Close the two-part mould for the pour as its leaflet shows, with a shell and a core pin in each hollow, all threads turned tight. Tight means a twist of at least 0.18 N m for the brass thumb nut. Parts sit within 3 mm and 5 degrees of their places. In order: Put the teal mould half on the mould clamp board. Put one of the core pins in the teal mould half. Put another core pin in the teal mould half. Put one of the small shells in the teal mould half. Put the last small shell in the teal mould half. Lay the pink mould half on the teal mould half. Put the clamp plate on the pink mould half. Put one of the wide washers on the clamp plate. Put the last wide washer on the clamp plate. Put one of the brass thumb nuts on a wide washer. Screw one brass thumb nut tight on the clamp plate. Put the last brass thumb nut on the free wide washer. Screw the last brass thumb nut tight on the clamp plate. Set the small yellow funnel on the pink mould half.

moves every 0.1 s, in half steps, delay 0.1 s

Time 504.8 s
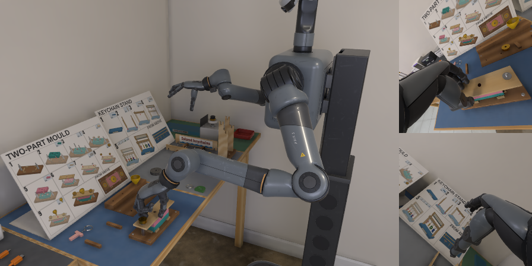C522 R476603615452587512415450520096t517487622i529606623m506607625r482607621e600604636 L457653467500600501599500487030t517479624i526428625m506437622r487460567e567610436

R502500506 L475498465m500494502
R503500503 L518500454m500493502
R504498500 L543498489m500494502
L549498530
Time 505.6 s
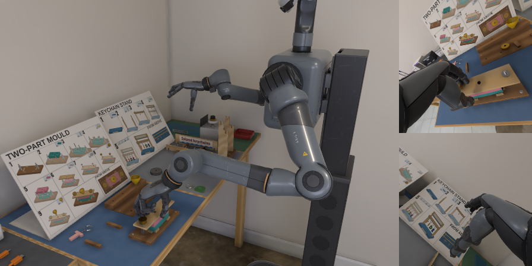C522 R477604617452587512415450520096t517487622i529606623m506607625r482607621e600604636 L463653466499600501599501486037t517479624i526428625m506423625r487460567e573607435

L488502492m500512497
R498498490 L471504518m500512496
R496500491 L451502511m500508497
L442500489m500501500
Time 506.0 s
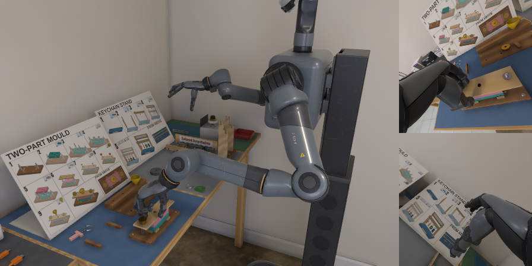C522 R476603615452587512415450520096t517487622i529606623m506607625r482607621e600604636 L457653467500600501599500487030t517479624i526428625m506436622r487460567e567610436

R501500504 L468500468m500494502
R503500503 L498504458m500493503
R505498502 L508502471m500494502
L504500490
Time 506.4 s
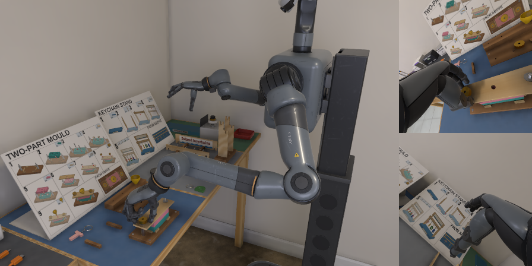C522 R476604616452587512415450520096t517487622i529606623m506607625r482607621e600604636 L454654460500600500599500488033t517479624i526428625m506430624r487460567e564609434

Lm500498500
hold
hold
hold
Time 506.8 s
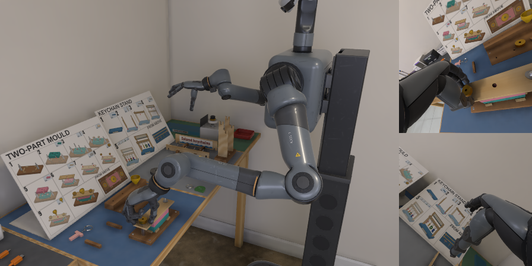C522 R476604617452587512415450520096t517487622i529606623m506607625r482607621e600604636 L453654460500600500599500488034t517479624i526428625m506428624r487460567e565608434

R500500496 L501500497
R499500498
hold
hold
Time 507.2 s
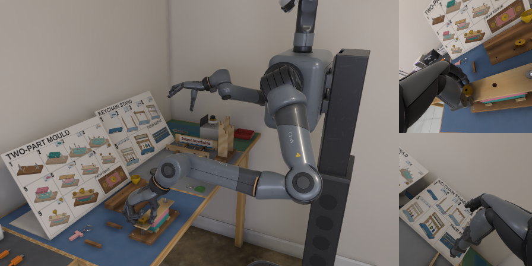C522 R476603616452587512415450520096t517487622i529606623m506607625r482607621e600604636 L454654460500600500599500488034t517479624i526428625m506428624r487460567e565608434

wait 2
Lt500495500i500505500m500505500
hold
Lt500495500i500505500m500505500
Lt500496500i500505500m500505500
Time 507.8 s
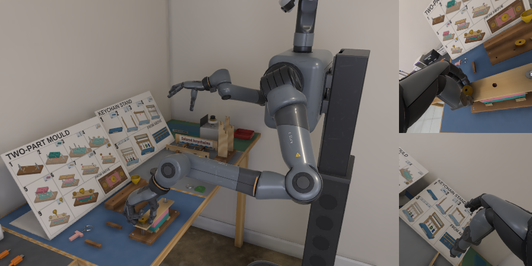C522 R476603616452587512415450520096t517487622i529606623m506607625r482607621e600604636 L454654460500600500599500488026t517475624i525432625m506432624r487460567e565608434

Lt500501500i500505500m500505500
Li500505500m500505500
Li500500499m500505500
Li500499500m500505500
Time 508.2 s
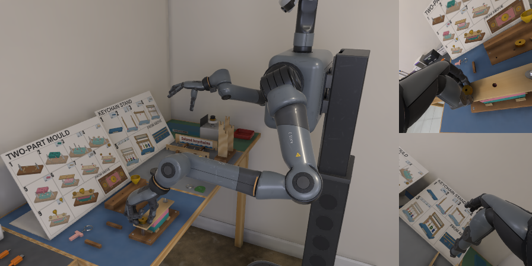C522 R476603616452587512415450520096t517487622i529606623m506607625r482607621e600604636 L453654460500600500599500488022t517475624i525436625m506437625r487460567e565608434

Lt500491499i500505499m500503499
Lt502477493i499513497m500509495r500500497
Lt502475492i499514496m500510494
Lt503475491i499514495m500511494r500500497
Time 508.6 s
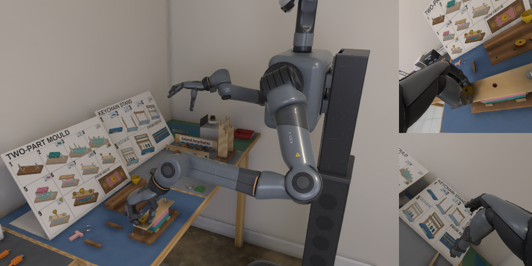C522 R476603616452587512415450520096t517487622i529606623m506607625r482607621e600604636 L454654460500600500599500488018t516472623i525437625m506439624r487460565e565608434

Lt504475491i499515495m500512494r500500497
Lr500500497
Lr500500497
Lr500500497
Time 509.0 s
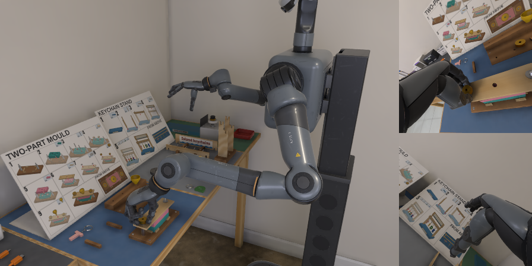C522 R476603616452587512415450520096t517487622i529606623m506607625r482607621e600604636 L454654460500600500599500488017t516471623i525437625m506439624r487460561e565608434

hold
L500500500500506500500r500499497
L500500500500516500500
L501500502500522500500
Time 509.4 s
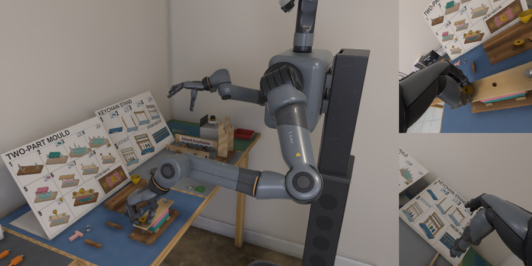C522 R476603616452587512415450520096t517487622i529606623m506607625r482607621e600604636 L454654460500600500598500482017t517471623i525437625m506440624r487459558e564607432

L501500502500524500500m500511495r500499499
L500500500500526500500
L501500502500526500500r500499499
L501500502500524500500i499516494
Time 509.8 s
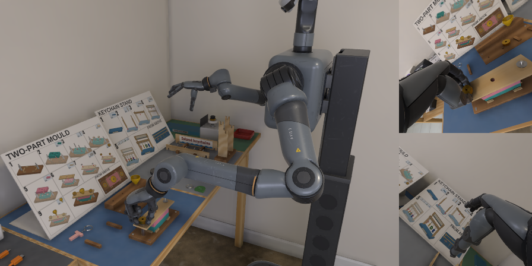C522 R476603616452587512415450520096t517487622i529606623m506607625r482607621e600604636 L454654460499600500593501463017t517471623i525437625m506440624r486458557e562602427

L500500500499524498500t503473490i499517494
L501500502499526498500t504470488i498518493m500513494
L501500502500526500500t503475491i499516494m500510495
L501500502500524500500
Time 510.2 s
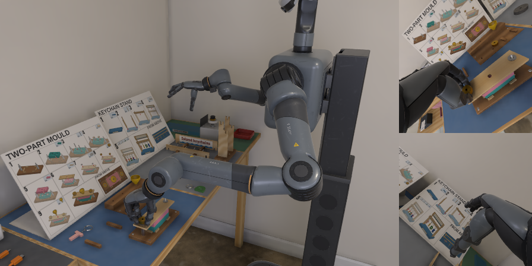C522 R476603616452587512415450520096t517487622i529606623m506607625r482607621e600604636 L453654460500600500584500446016t517471623i525437625m506440624r486457556e559596423

L501500502500524500500t504471489i499517494m500512495
L501500502500526500500t504468486i498519492m500513493
L501500502500526500500t505464484i498521492m500515493
L501500502500524500500
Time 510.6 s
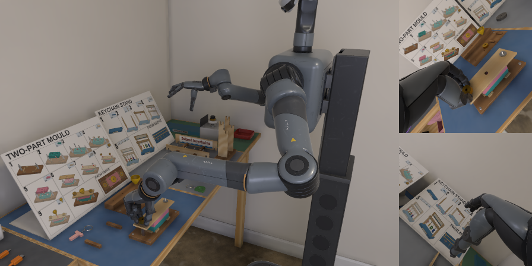C522 R476603616452587512415450520096t517487622i529606623m506607625r482607621e600604636 L453654460500600500573500431016t517471623i525437625m506440624r486457556e555592420

L501500502502524499500t505465484
L501500502500526500500i498521491
L501500502500526500500
L501500502499524498500
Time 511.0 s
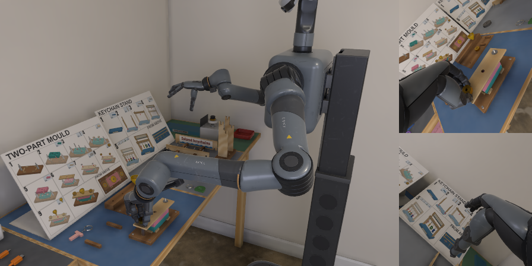C522 R476603616452587512415450520096t517487622i529606623m506607625r482607621e600604636 L453654460500600501558501419016t517471623i525437625m506441624r486457556e551590419

L501500502499524498500
L503500501500526500500
L503500501500526500500
L501500502500524500500
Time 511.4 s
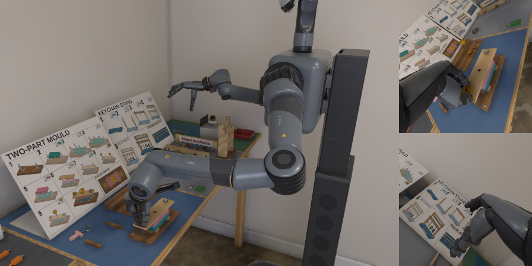C522 R476603616452587512415450520096t517487622i529606623m506607625r482607621e600604636 L453654460500600501542501409016t517471623i525437624m506441624r486457556e546589419

L501500502500524500500
L503500501499526498500
L501500502499526498500t505467486i498520492m500512494
L501500502500524500500t505466485
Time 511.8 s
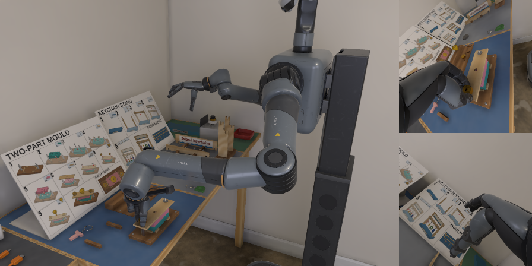C522 R476603616452587512415450520096t517487622i529606623m506607625r482607621e600604636 L453654460501600501523501403016t517471623i525437624m506441624r486457556e541589420

L503500501500524500500t505465483i498521491m500513493
L503500501500526500500
L503500501500526500500t505465484
L503500501497526499500
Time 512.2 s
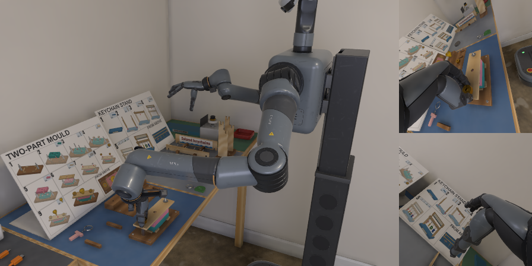C522 R476603616452587512415450520096t517487622i529606623m506607625r482607621e600604636 L453654460500600502505502400015t518471623i525437624m506441623r486457556e536589421

L503500501497524499500
L503500501500520500500
Lt503465484i498522491m500511495
hold
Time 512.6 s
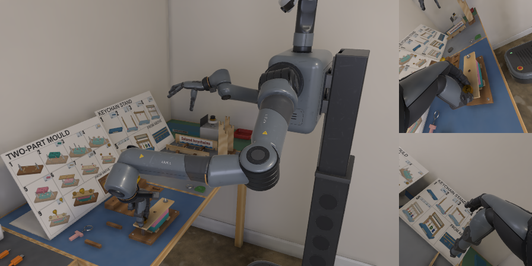C522 R476603616452587512415450520096t517487622i529606623m506607625r482607621e600604636 L453654460500600502491502400015t519471623i525436624m506442623r486457556e532589422

hold
Lt501481494i499512496m500506497
Lt501500500i500501500m500500499
Lt500501500i500499500m500499500
Lt500501500i500498500m500498500
Lt500501500i500498500m500498500
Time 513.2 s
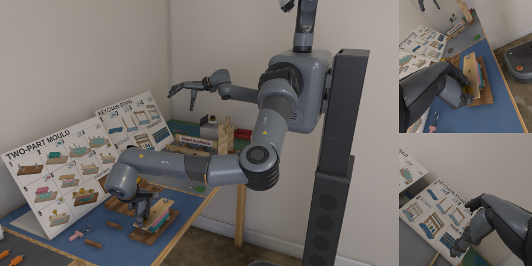C522 R476603616452587512415450520096t517487622i529606623m506607625r482607621e600604636 L453654460500600501491501400020t519474623i525435625m506441623r486457556e532589422

L502500499t500501500i500497500m500497500
Lt499506500i501492500m500489500r500501504
Lt498506500i501491500m500487501r500501505
Lt498504500i501494500m500491501r500500506
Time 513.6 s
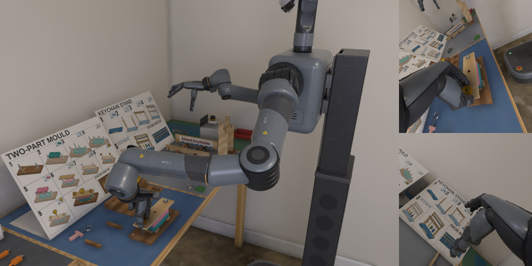C522 R476603616452587512415450520096t517487622i529606623m506607625r482607621e600604636 L453654460501600501491501400029t519477623i526430625m506433624r487458558e532589422

Lt499500500i500499500m500497501r500501506
Li500502500
Lm500501500r500501504
hold
